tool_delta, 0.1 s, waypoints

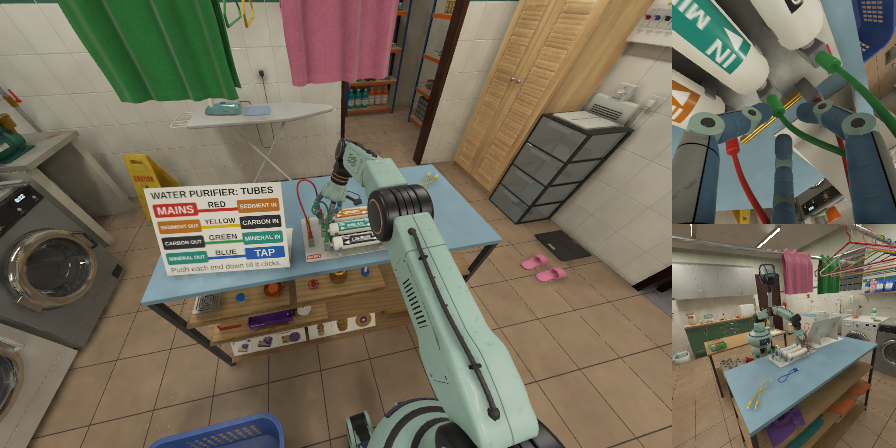R -41 580 595, -33 91 -24, -76 -41 -51, 28, tips 0 -21 146, 19 11 146, -20 11 146. Base. Head -12 46. Camera 686, 0 72 70, 100 0 0

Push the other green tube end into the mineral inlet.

R500501500500500500501t500500500i500500500m500500500 B500500500 E501500
